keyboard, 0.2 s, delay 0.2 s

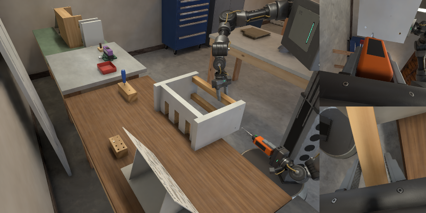R 372 768 1142, 17 95 -28, -86 0 -51, 45. L 539 876 851, -45 0 89, 4 -100 3, 42. Base. Camera 937, -1 59 81, 100 1 0

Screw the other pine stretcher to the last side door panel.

R> z27 L> a3 r51 s4 k4 e6 j7 x10
